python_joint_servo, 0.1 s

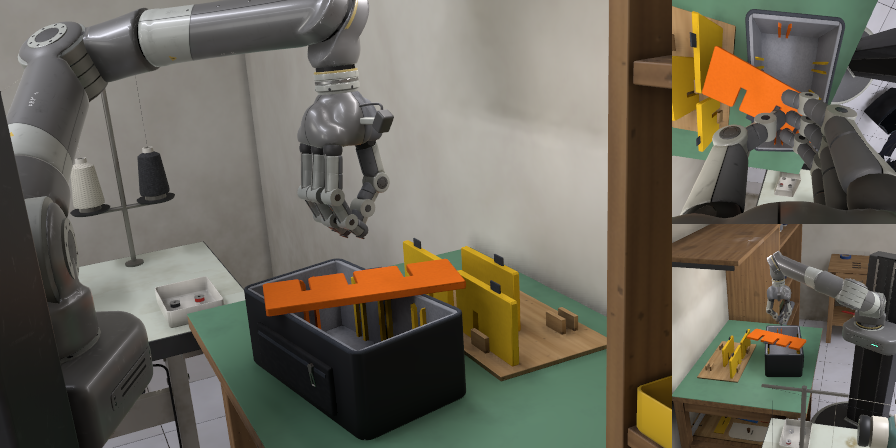R joints -18 65 -105 113 21 111 93, 356 -326 240, -8 -2 -100, -67 75 4, 0, tips 0 -9 175, 30 5 177, 0 11 179, -30 5 177. Torso joints 722. Base. Camera -679 -479 559, 94 16 -30, 14 -99 -10
arm.servo_j([-0.315, 1.142, -1.827, 1.969, 0.371, 1.941, 1.626])
arm.gripper.move(0.000)
arm.move_thumb(0.000, -0.009, 0.175)
arm.move_index(0.030, 0.005, 0.177)
arm.move_middle(0.000, 0.011, 0.179)
arm.move_ring(-0.030, 0.005, 0.177)
torso.move(0.722)
base.move(0.000, 0.000, 0.000)

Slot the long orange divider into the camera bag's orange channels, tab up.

arm.servo_j([-0.320, 1.119, -1.814, 1.972, 0.380, 1.912, 1.574])
arm.gripper.move(0.060)
arm.move_thumb(0.000, -0.054, 0.179)
arm.move_index(0.030, 0.048, 0.182)
arm.move_middle(0.000, 0.047, 0.182)
arm.move_ring(-0.030, 0.048, 0.182)
